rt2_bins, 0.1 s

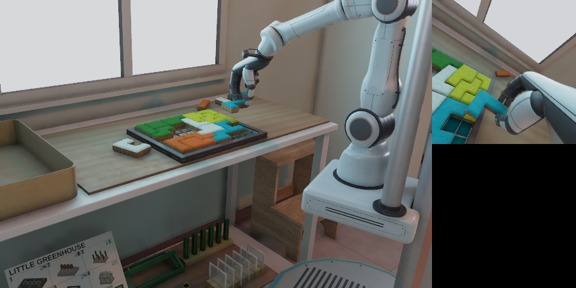R 560 -120 105, 0 0 -100, 90 -44 0, 28, tips 21 43 176, 34 92 178, 9 92 177, -14 60 80, -31 60 73. Base. Camera -190 1336 570, 47 -80 -37, -85 -52 4

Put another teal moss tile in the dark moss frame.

0 123 132 128 128 130 114 230 128 128 128 128 128 128 128 128 128 128 128 128 128 128 128 128 128 128
